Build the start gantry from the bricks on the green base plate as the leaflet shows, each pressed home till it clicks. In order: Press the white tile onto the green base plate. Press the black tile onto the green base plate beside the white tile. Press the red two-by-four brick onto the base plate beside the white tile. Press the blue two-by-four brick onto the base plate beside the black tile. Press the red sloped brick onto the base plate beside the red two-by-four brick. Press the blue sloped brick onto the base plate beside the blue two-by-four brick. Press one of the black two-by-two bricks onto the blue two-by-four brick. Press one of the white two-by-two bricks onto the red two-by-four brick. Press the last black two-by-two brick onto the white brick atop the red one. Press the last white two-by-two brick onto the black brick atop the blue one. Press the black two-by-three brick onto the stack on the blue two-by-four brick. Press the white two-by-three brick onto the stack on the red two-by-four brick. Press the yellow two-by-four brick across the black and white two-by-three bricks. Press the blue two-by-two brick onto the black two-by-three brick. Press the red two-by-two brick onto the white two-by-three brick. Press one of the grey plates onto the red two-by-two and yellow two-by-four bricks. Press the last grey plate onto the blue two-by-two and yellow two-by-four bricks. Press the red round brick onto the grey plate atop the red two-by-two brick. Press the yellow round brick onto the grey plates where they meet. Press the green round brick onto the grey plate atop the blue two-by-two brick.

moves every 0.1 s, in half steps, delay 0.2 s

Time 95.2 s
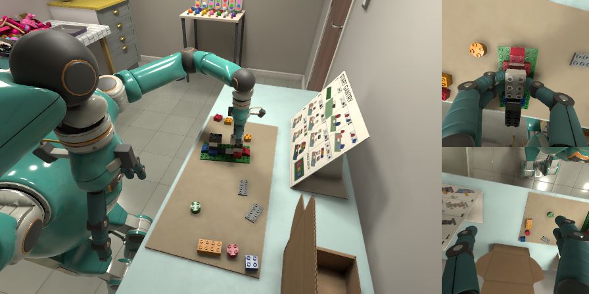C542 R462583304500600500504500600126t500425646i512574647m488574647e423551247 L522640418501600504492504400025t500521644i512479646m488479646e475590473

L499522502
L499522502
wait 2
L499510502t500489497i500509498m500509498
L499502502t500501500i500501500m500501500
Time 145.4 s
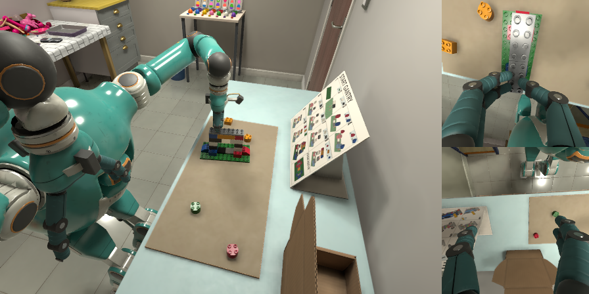C542 R451583304500600500525500597126t500425646i512574647m488574647e401551256 L503629421500600503496503400013t500515644i512485645m488484645e480580490

L506480435500498500500
L511496409
L511512396500498500500
L511518394500496500500
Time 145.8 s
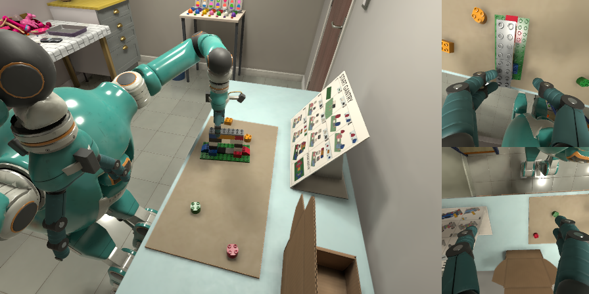C542 R451583304500600500525500597126t500425646i512574647m488574647e401551256 L503624412500600503497503400060t500539646i512462647m488462647e486579484

L510520392
L510522392501498498500
L511524394499496497500e535504400
L511524394
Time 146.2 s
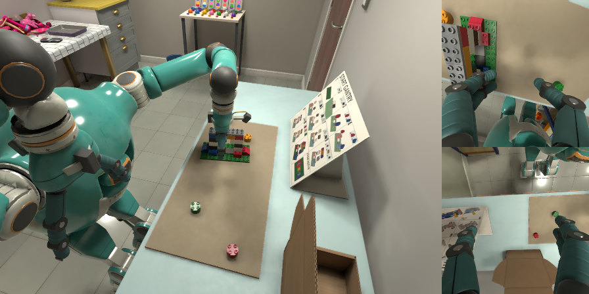C542 R451583304500600500525500597126t500425646i512574647m488574647e401551256 L506628388499600503499503400062t500540645i512461647m488461647e501582462

L511524396498498499500
L511528394498498499500
L511530394498496499500
L511530396
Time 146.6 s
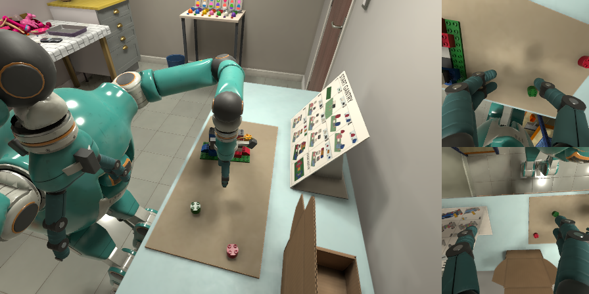C542 R451583304500600500525500597126t500425646i512574647m488574647e401552256 L509633365500600503501503400062t500540645i512461647m488461647e507583440

L510532398500498500500
L510534398499496497500
L509534396
L509532400498498499500
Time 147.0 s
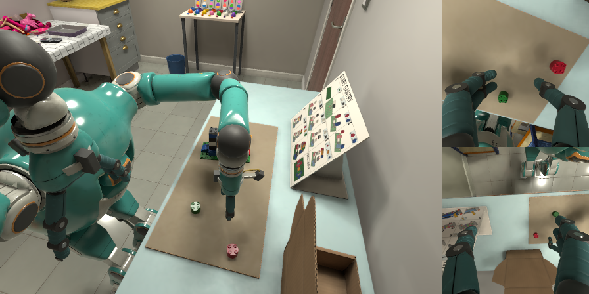C542 R451583304500600500525500597126t500425646i512574647m488574647e401551256 L511640343499600503503503400062t500540645i512461647m488461647e508587418

L510532411498498499500
L508528437
L504522463
L503512484
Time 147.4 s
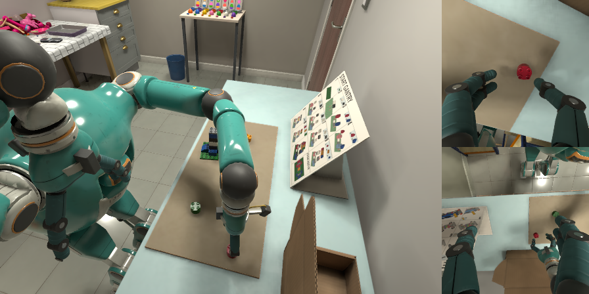C542 R451583304500600500525500597126t500425646i512574647m488574647e401551256 L513647323499600503505503400062t500540645i512461647m488461647e502591396

hold
hold
L499500502500498500500
hold
L500500500
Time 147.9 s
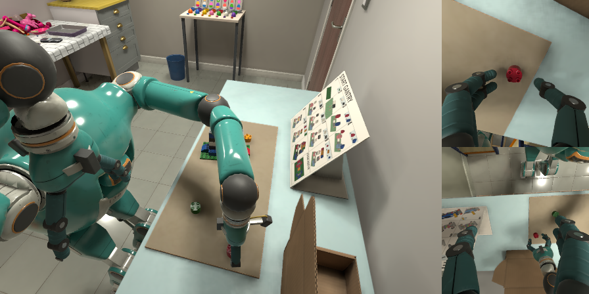C542 R451583304500600500525500597126t500425646i512574647m488574647e401552256 L513649320500600502505502400062t500540645i512461647m488461647e499593391

hold
L500502500t500496500i500504500m500504500
L500514500t500488500i500512500m500512500
L502526501500498500500t500488500i500512500
L500530500t500488500i500512500m500513500
